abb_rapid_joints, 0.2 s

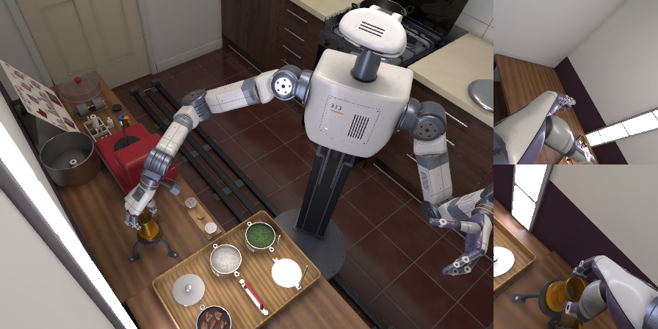R joints 22 61 -14 91 45 -67 32, 569 -518 196, 0 0 -100, 93 -37 0, 41, tips 15 17 124, 24 73 125, 5 74 125, -10 41 57, -22 41 52. L joints 11 27 38 134 71 -84 81, 464 307 461, 45 -88 -13, -86 -47 21, 96, tips 15 12 123, 21 -106 124, 4 -106 125, -13 -107 122, -28 -104 102. Torso joints 845. Base. Camera 1044 -8 1270, -60 -21 -77, -37 93 4
T_ROB_R: MoveAbsJ [21.8,61.4,-14.5,91.2,44.9,-67.4,31.7], vmax, fine, tool0;
T_ROB_R: g_MoveTo 41.4;
T_ROB_R: Set_thumb [15.0,17.1,124.3];
T_ROB_R: Set_index [24.1,73.5,125.3];
T_ROB_R: Set_middle [5.2,73.5,124.8];
T_ROB_R: Set_ring [-9.8,41.0,57.0];
T_ROB_R: Set_little [-21.6,40.6,52.0];
T_ROB_L: MoveAbsJ [11.1,27.1,38.0,134.1,71.0,-83.6,81.3], vmax, fine, tool0;
T_ROB_L: g_MoveTo 96.0;
T_ROB_L: Set_thumb [15.0,12.0,123.1];
T_ROB_L: Set_index [21.1,-105.6,124.2];
T_ROB_L: Set_middle [4.0,-106.2,125.3];
T_ROB_L: Set_ring [-12.6,-106.9,121.5];
T_ROB_L: Set_little [-28.2,-104.4,102.2];
Set_torso [845.3];
Set_base [0.0,0.0,0.0];

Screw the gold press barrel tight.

T_ROB_R: MoveAbsJ [26.2,55.5,-16.7,92.5,28.4,-82.9,56.5], vmax, fine, tool0;
T_ROB_R: g_MoveTo 26.5;
T_ROB_R: Set_thumb [17.8,51.5,114.2];
T_ROB_R: Set_index [21.7,54.8,120.4];
T_ROB_R: Set_middle [5.1,55.9,118.9];
T_ROB_R: Set_ring [-9.8,41.1,56.6];
T_ROB_R: Set_little [-21.2,40.7,52.0];
T_ROB_L: MoveAbsJ [11.1,27.1,38.0,134.2,71.1,-83.7,81.3], vmax, fine, tool0;
Set_base [-0.2,-0.2,0.0];
